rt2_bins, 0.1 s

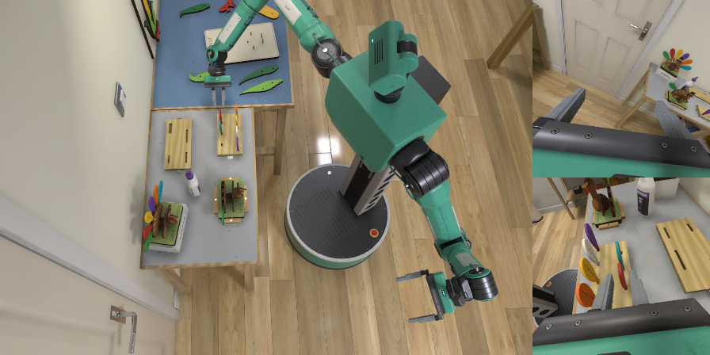R 390 -519 123, 40 72 -57, 87 -49 -1, 24. L 319 519 403, 82 -35 -45, -29 -94 19, 110. Base. Camera 776 442 1734, -22 -33 -92, -85 53 1

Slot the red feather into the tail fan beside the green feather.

0 129 130 126 128 128 128 198 128 128 128 128 128 128 0 128 128 128
